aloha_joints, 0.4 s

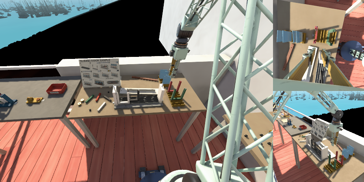R joints 11 34 98 1 48 78, 793 -151 263, -1 1 -100, -100 0 1, 31. Torso joints 149. Base. Camera 62 205 783, 72 -5 -69, -7 -100 0
[0.200, 0.602, 1.713, 0.015, 0.837, 1.359, 0.17, 0.149, 0.000, 0.000, 0.000]

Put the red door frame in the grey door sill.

[0.294, 0.674, 1.624, -0.005, 0.843, 1.278, 0.17, 0.149, 0.000, 0.000, 0.000]
